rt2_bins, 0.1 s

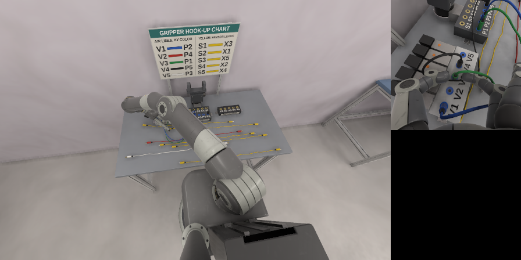R 679 264 911, 18 -66 -73, -95 -30 4, 25, tips 0 -25 158, 30 124 157, 0 23 160, -30 125 157. Base. Camera 7 147 1765, 51 -8 -86, -15 -99 0

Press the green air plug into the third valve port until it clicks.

0 127 131 131 128 128 128 214 128 128 128 128 128 128 128 128 128 128 128 128 128 128 128
